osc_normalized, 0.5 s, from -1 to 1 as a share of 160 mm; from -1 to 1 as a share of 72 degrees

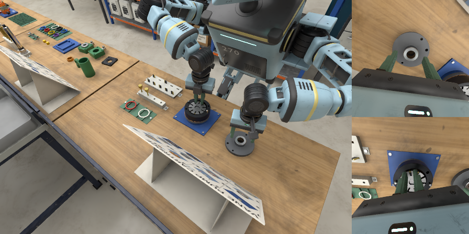R 441 -10 898, 1 -1 -100, -31 95 -1, 16. L 486 224 878, 1 0 -100, 33 -94 0, 66. Base. Camera 939 324 1522, -45 -44 -77, -64 77 -7

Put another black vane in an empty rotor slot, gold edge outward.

[-0.034, -0.169, 0.226, 0.001, 0.006, 0.106, 0.71, 0.000, 0.000, 0.000, 0.000, 0.000, 0.000, -0.20, 0.000, 0.000, 0.000]
